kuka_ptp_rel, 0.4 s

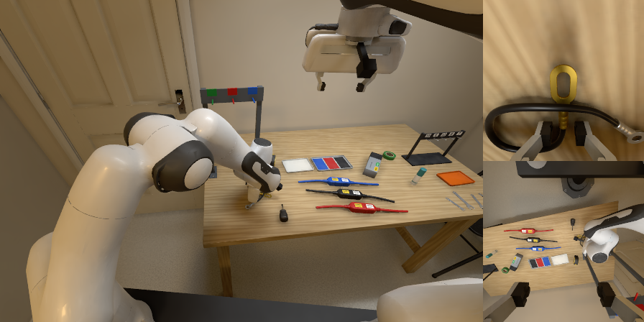R joints 11 -21 9 100 3 101 20, 444 -195 561, 0 0 -100, 0 100 0, 80. L joints 42 40 -7 104 4 37 112, 584 -12 14, 0 4 -100, -98 20 0, 26. Camera -79 7 745, 77 6 -64, 8 -100 0

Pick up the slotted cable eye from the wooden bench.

L: PTP_REL {A1 -0.01, A2 0.01, A3 0.04, A4 -0.02, A5 0.02, A6 0.05, A7 0.02}
L: GRIP(0.0)
